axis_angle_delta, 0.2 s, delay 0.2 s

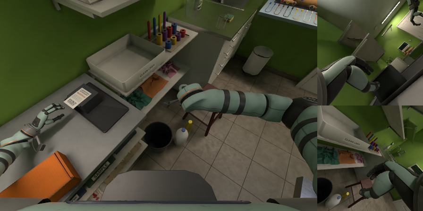R 452 -98 1031, 14 -1 -99, 99 -9 14, 36, tips 13 15 105, 18 63 105, 3 64 105. L 431 461 960, 73 -48 -50, -42 27 -87, 30, tips 13 -18 104, 18 -61 105, 4 -61 105. Base. Head 0 54. Camera 70 2 1527, 57 0 -82, 0 -100 0

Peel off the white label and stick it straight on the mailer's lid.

right position: 0.0 0.0 0.0; gripper: 3.6; thumb: 0.0 0.0 0.0; index: 0.0 0.0 0.0; middle: 0.0 0.0 0.0
left position: 2.2 -0.9 0.1; rotation: -0.13 0.08 -0.99 0.5; gripper: 3.0; thumb: 0.0 0.0 0.0; index: 0.0 0.0 0.0
base: 0.0 0.0 0.0
